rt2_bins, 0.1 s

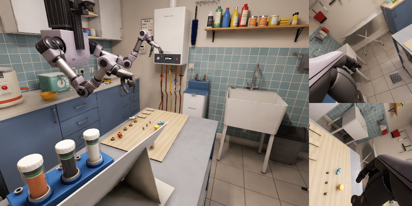R 598 -219 247, 37 -32 -87, 75 66 8, 16, tips 15 25 124, 22 68 125, 5 43 74, -11 40 66, -27 38 60. L 592 425 424, 0 0 -100, -100 0 0, 96, tips 15 12 123, 26 -105 124, 5 -106 125, -16 -106 122, -40 -102 103. Base. Camera 967 -1088 496, -23 92 -33, 97 25 1

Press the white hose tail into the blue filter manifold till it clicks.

0 126 132 128 126 124 141 213 128 128 128 128 128 128 128 128 128 128 128 128 128 128 128 128 128 128 128 128 128 0 128 128 128 128 128 128 128 128 128 128 128 128 128 128 128 128 128 128
